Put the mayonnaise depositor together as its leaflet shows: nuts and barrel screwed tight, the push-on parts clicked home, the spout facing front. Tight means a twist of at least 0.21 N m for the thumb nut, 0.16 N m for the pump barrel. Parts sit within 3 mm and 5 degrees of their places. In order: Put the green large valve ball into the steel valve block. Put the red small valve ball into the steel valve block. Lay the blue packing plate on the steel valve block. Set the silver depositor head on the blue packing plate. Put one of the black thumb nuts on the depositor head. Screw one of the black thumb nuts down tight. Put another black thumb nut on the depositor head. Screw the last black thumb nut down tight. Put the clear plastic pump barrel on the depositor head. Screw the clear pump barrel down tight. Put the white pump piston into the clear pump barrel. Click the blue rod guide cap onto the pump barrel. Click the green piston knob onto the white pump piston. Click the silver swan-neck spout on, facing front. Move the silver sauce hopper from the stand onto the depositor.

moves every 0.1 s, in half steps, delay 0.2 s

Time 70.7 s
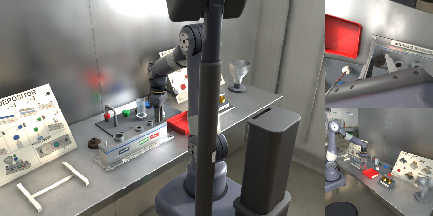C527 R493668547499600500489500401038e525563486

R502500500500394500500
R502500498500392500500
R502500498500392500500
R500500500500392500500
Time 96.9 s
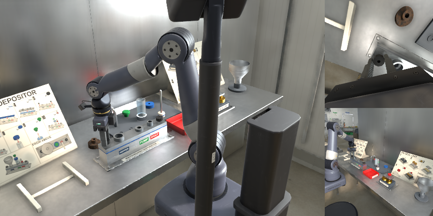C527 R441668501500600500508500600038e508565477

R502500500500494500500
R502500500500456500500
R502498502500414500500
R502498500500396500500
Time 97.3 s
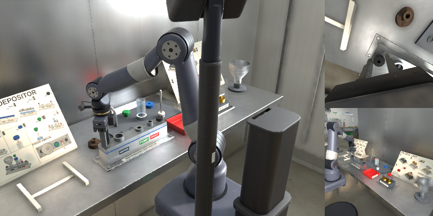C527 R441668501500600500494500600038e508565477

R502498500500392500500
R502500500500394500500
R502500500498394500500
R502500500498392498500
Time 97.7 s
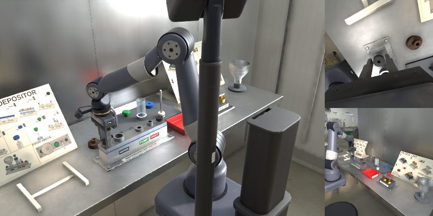C527 R441668501500600500425500566038e508565477

R502498502500394498500
R502498500500392500500
R502498500500392500500
R502500500500392500500
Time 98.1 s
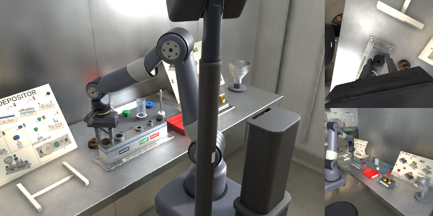C527 R441668501500600500400500491038e508565477

R502500500498390500500
R502500500498392498500
R502498500500392500500
R502498500500392500500
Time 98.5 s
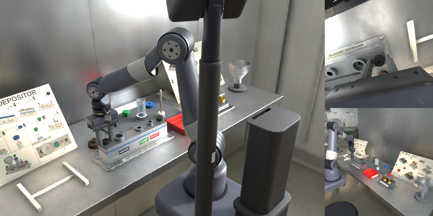C527 R441668501500600500438500421038e508565477

R502498500500392500500
R500500500500394498500
R502500500500392498500
R502500500500392500500
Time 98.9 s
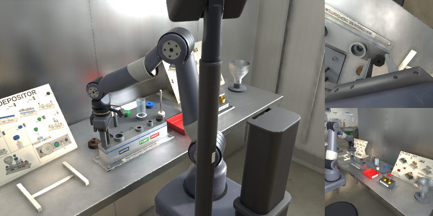C527 R441668501500600500514500401038e508565477

R502498500498392500500
R502498500498390500500
R502500500500392500500
R502500500500394500500
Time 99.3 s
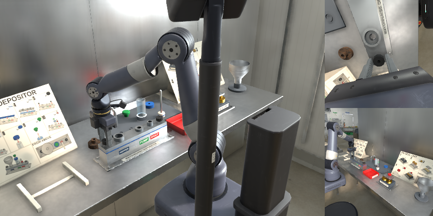C527 R441668501500600500582500442038e508565477

R502498500500392500500
R502498500500392500500
R502500500500400500500
R502500500500438500500
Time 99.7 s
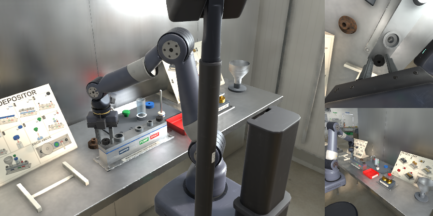C527 R441668501500600500598500520038e508565477

hold
R502498500500496500500
hold
R502500500500500500482
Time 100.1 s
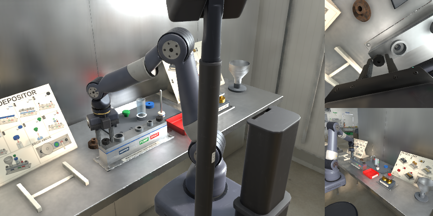C527 R441668501500600500589500546038e508565477

hold
hold
hold
hold
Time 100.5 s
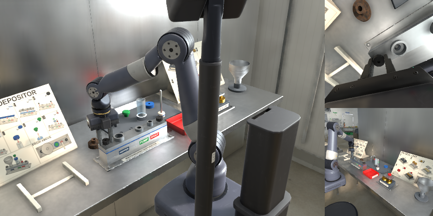C527 R441668501500600500589500546030e508565477

hold
R502498500500546500500
R502498500500592500500
R502498500500608500500
R502498500502606500500
R502498500502608502500
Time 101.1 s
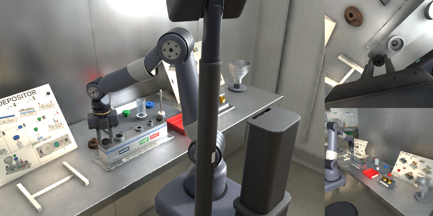C527 R441668501500600500600500505030e508565477

R502498500502610502500
R502498500502608502500
R502498500502606502500
R502500500502608502500
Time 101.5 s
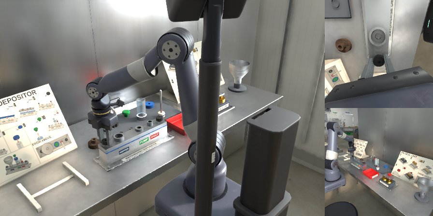C527 R441668501500600500572500431030e508565477

R502500500502608502500
R502500500502610500500
R502500500502608500500
R502500500502608500500
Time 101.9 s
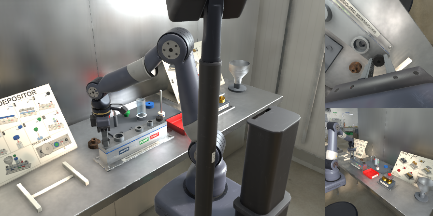C527 R441668501500600499500499400030e508565477

R502500500502610500500
R502500500502608500500
R502500500502608500500
R502500500502608500500
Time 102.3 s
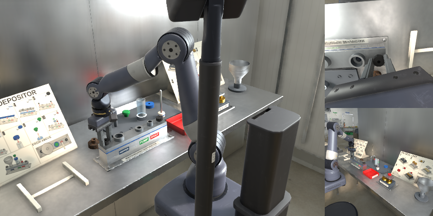C527 R441668501500600499427499432030e508565477

R502500500502606500500
R502500500502608500500
R502500500502608500500
R502500500500608500500
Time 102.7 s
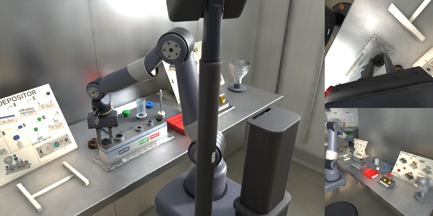C527 R441668501500600500400500506030e508565477

R502500500500608500500
R502500500502608500500
R502500500502608500500
R502500500502608500500
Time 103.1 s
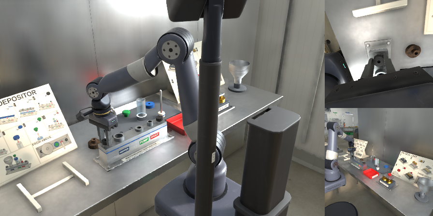C527 R441668501500600500436500577030e508565477

R502500500502602500500
R502500500502562500500
R502500500502524500510
R502500500502504500508
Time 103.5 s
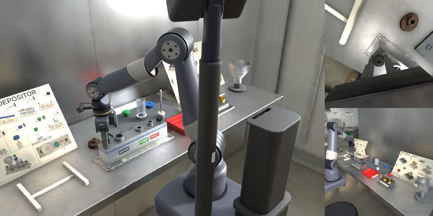C527 R441668501500600499505501600030e508565477

hold
hold
R502498502500492500500
R502498502500454500500
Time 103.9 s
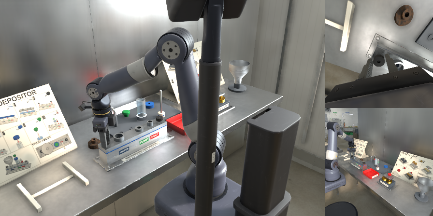C527 R441668501500600500510500600038e508565477

R502498500500414500500
R502498500500398500500
R502500500500392500500
R502500500498394500500
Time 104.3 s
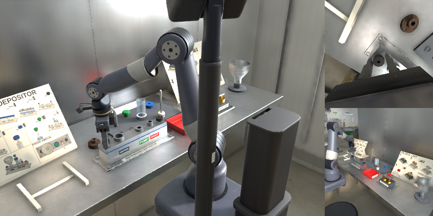C527 R441668501500600500467500594038e508565477

R502498500498392498500
R502498500500392500500
R500500500500392500500
R502500500500394500500
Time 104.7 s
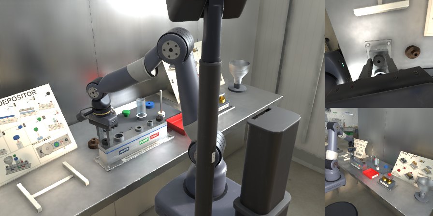C527 R441668501500600500409500542038e508565477

R502500500500394500500
R502498500500394500500
R502498500500394498500
R502498500500392498500
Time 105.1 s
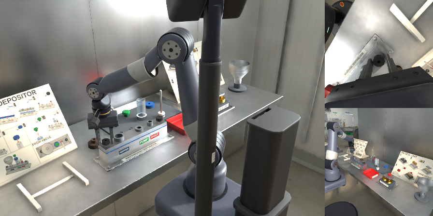C527 R441668501500600500407500463038e508565477

R502500500498392498500
R502500500498394500500
R502500502500394500500
R502498500500392500500
